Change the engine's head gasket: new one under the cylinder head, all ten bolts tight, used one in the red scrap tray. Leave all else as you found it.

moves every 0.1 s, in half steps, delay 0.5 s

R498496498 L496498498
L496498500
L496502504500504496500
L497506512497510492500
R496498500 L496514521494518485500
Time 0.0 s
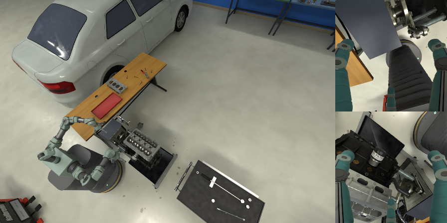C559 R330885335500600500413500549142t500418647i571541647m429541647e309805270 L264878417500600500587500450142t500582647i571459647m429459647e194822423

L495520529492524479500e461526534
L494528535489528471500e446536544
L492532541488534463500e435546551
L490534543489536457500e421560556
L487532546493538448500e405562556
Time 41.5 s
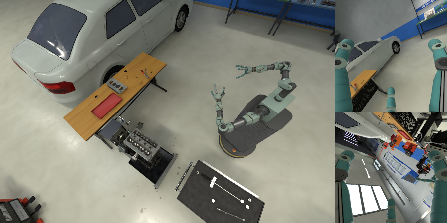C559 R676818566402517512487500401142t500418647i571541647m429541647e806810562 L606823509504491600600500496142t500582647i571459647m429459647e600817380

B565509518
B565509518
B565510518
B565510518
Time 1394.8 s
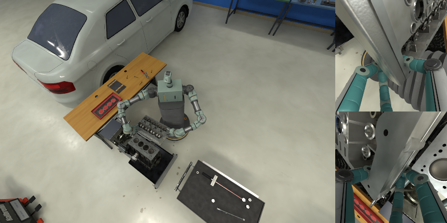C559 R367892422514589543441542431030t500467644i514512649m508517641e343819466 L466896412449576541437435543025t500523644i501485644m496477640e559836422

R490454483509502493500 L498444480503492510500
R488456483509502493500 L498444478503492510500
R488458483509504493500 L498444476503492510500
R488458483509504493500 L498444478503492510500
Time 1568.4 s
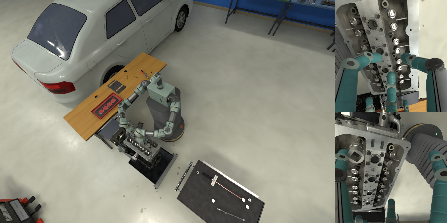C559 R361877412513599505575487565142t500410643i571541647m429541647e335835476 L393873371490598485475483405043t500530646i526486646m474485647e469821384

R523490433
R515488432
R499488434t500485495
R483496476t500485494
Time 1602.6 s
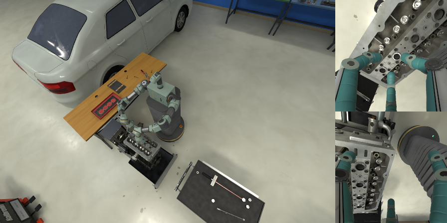C559 R360876424513599505575486565142t500419647i571541647m429541647e329837485 L384873377491599486441506580043t500530646i526485646m474485647e457793392

R430486545 L404502564
R466492524 L410504562
L438502545
hold
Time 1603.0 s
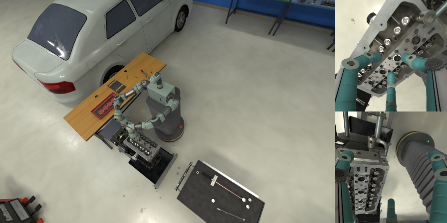C559 R344873434514599505575486565142t500418647i571541647m429541647e322834496 L368874387491599486441506581043t500530646i526485646m474485647e444795398

hold
hold
L506496499500500502500
hold
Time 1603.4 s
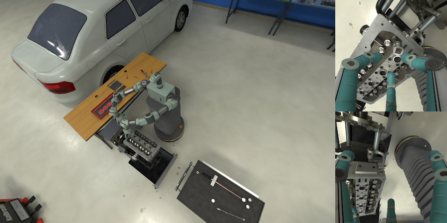C559 R332871442514599506575486565142t500418647i571541647m429541647e318832506 L350875399491599486441506581043t500530646i526486646m474485647e425802413

hold
hold
hold
R506496499 L506498499
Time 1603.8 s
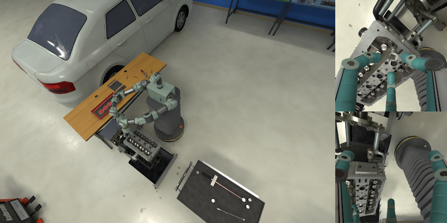C559 R332871442514599506575486565142t500418647i571541647m429541647e318831506 L349875400491599486441506581043t500530646i526485646m474485647e424803414

hold
R506496499 L506498499
hold
R504498500
hold
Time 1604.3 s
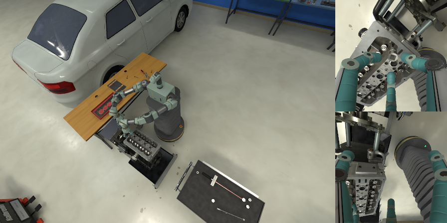C559 R332871442514599506575486565142t500418647i571541647m429541647e318831506 L349875400490599486441506581043t500530646i526485646m474485647e425803414

hold
L502510502
L502522500
L500532500
L500532500
L498532500
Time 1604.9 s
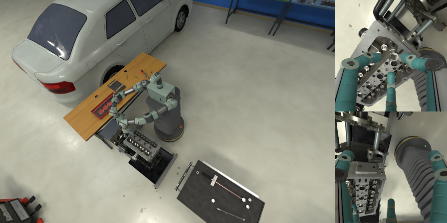C559 R332871442514599506575486565142t500418647i571541647m429541647e318831506 L349875399490599486441506581043t500530646i526485646m474485647e425803413

L500532502
L500522500
hold
hold
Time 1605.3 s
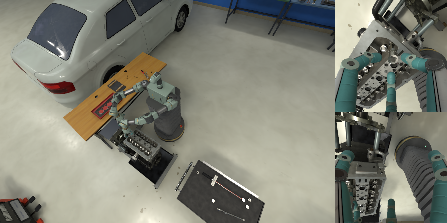C559 R332871441514599506575486565142t500418647i571541647m429541647e318831506 L349879399490599486441506581043t500530646i526485646m474485647e424806414

hold
hold
hold
Lt500492500i493503500m507504500
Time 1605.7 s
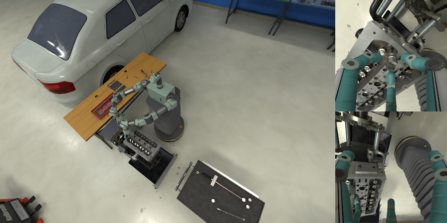C559 R332871441514599506575486565142t500418647i571541647m429541647e318831506 L348884399490599486441506581043t500530646i526485646m474485647e423809414

Lt500489500i490505500m510506500
Lt500489500i490506500m510506500
Lt500496499i495503498m506503498
Lt500486493i482510490m519511489
Lt500478488i474515482m527515481
Lt500474485i471517478m530518477
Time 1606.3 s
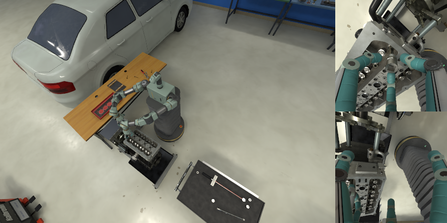C559 R332871441514599506575486565142t500418647i571541647m429541647e318831506 L348885399490599486441506581036t500526646i523487646m477487647e423810414

Lt500471482i469519474m532519473
Lt500472483i469519475m531520474
Lt500473483i470519476m530520475
Lt500474484i471519477m529520476
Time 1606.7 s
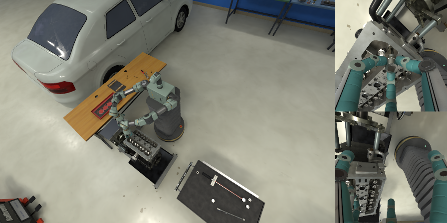C559 R332871441514599506575486565142t500418647i571541647m429541647e318831506 L348885399490599486441506581017t500517645i514492644m487492645e423810414

hold
Lt500475485i472518478m528519477
hold
L504496502i473518479m527519478
L502496502498508500500
L502496502495544494500
L502496502491588487500e493518507
L504496500488620481500
L504496502486632481500
L504496502486634481500
L506496501486634481500
L506498501486634481500
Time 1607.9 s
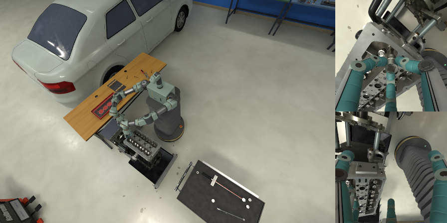C559 R332871441514599506575486565142t500418647i571541647m429541647e318831506 L348885399490598486452508588016t500517645i513491644m487492645e423811414

L506498501486634481500i474519480m527519479e494524501
L504498502486634481500
L504496502486634481500
L504496502486634481500i475519479
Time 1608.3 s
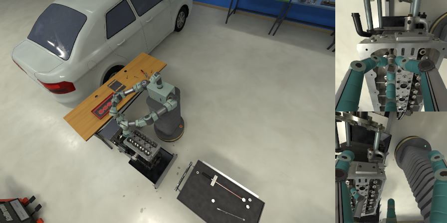C559 R332871441514599506575486565142t500418647i571541647m429541647e318832506 L347885399490598486519516597016t500517645i513491644m487492645e423813413

L506496501486634481500i475519480m526519479
L506496501486634479500t500476485e497516506
L506496501486634479500i476519480
L506496501486634479500
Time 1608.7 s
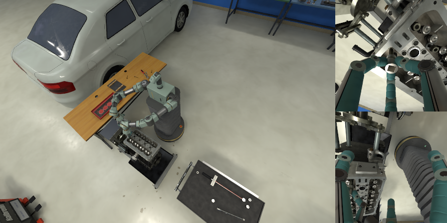C559 R332871441514599506575486565142t500418647i571541647m429541647e318831506 L347885399490598486584516552016t500517645i513491644m487492645e424816412

L506496501486634481500
L506496499486634481500
L506496499486634481500
L506496499486634479500
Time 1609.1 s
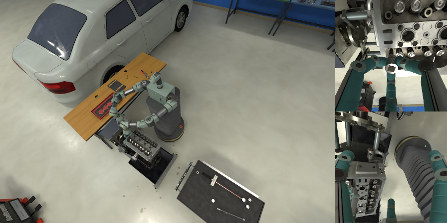C559 R332871441514599506575486565142t500418647i571541647m429541647e318832506 L347885399490598486597506475016t500517645i513491644m486492645e424820411

L504496500486634481500t500475485i476520480e491514509
L504496500486634481500
L506496499488634481500
L506496499486634481500
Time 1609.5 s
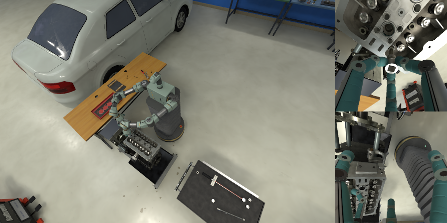C559 R332871442514599506575486565142t500418647i571541647m429541647e318832506 L347885399490598485549492413016t500517645i513491644m486492645e424822411

L504496500486634481500
L504496502486634481500
L504496502488626481500e493508511
L504496502493578489500
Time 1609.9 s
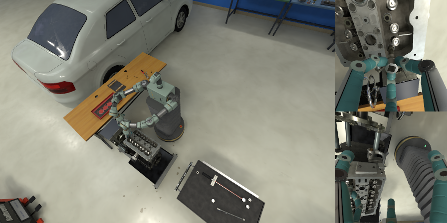C559 R332871442514599506575486565142t500418647i571541647m429541647e318831506 L347885399490598486470483406016t500517645i513491644m486492645e424825412

L504496502498524496500
L504496504500490502500t500475485i480522481m528515479
hold
Lt500476485i481523482m528515480
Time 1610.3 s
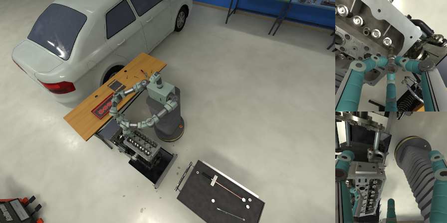C559 R332871441514599506575486565142t500418647i571541647m429541647e318831506 L348885399490598486407486467016t500517645i513492644m486492645e424828412

L504496502
hold
R507498507 L504494502
R526504536 L504486504
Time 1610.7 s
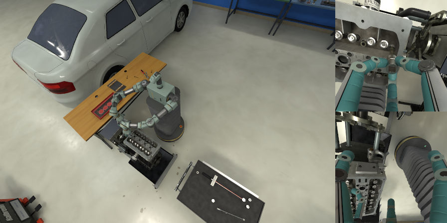C559 R332871441514599506575486565142t500418647i571541647m429541647e318831506 L348885399490598486402488485016t500517645i511491644m485494645e424828412

R545508562 L507474505t500475485i480523481m529515480
R542508560 L507458507
R526502536 L509444509
L511440509
L511440507502494502500m523517481
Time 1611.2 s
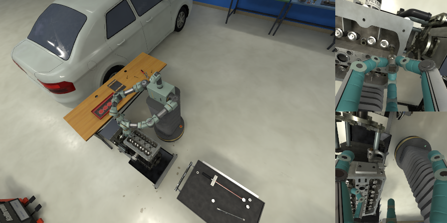C559 R333871442514599506575486565142t500418647i571541647m429541647e318831506 L348885399490598486402488484016t500517645i511491644m485494645e424828412

R504498498 L509458505505456506500i474518480m521518482
Re502506496 L507476505509414513500m519519483e496472504
L504492504512382517500e493474507
L507496507512376519500e498480500
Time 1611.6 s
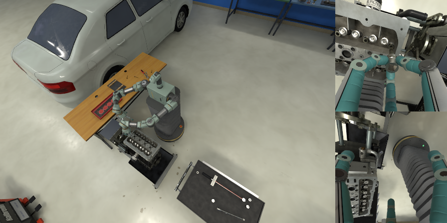C559 R338873451514599505575486565142t500418647i571541647m429541647e316832513 L348878400490598485402488484016t500518645i516495645m489492644e425825411

L519500524510400515500i473516480m519519483e509490491
L533502547507430511500e518488480
L547512563505452508500m518520483e527492473
L551514569505460506500e524492477
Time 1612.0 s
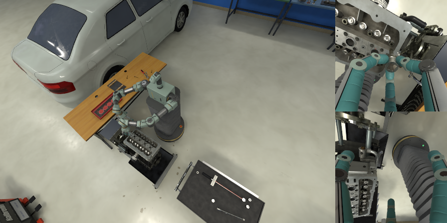C559 R338873450514599506575486565142t500418647i571541647m429541647e316832513 L349872401490599486412485456016t500518645i517496645m490491644e425819410

L549508569505462506500
L545510566504464504500
L531510545504474502500t500473484i473516480m519521483
R502496502 L516506522
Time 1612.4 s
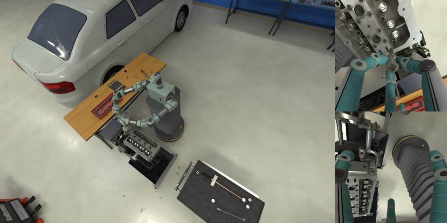C559 R338873450514599506575486565142t500418647i571541647m429541647e316833513 L353874407490598485454482413016t500518645i516495645m490492644e429815406

hold
hold
L502498500
Lt500474484i476517481
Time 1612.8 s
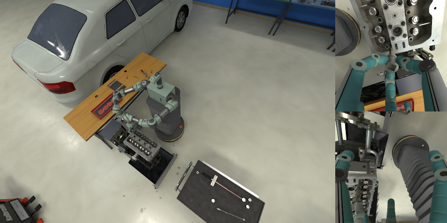C559 R338873450514599506575486565142t500418647i571541647m429541647e316833513 L360876417490598485472483406016t500518645i516495645m489492644e432813404

hold
Li478517482m521519483
hold
L504502502498500502500
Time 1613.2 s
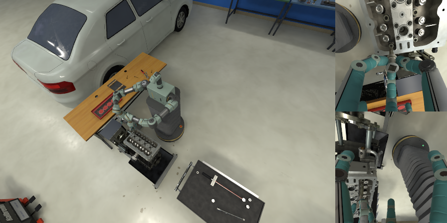C559 R338873450514599506575486565142t500418647i571541647m429541647e316833513 L360877418491599486475484404016t500518645i514493645m487493645e433813404

L506514501494500503500
L508522501494500505500
L506522499
L504514500498500502500
